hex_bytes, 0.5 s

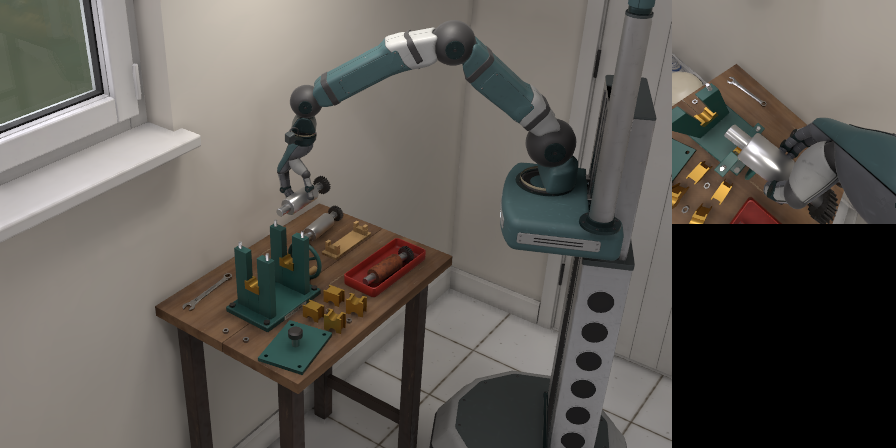R -76 1028 1817, 37 85 -38, -68 52 51, 35, tips 15 23 124, 24 73 125, 7 73 125. Base. Camera 1266, 0 52 85, 100 0 0

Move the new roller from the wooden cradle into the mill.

CE481D8F68F17A78BAC9F800800800800800800800800800800800800
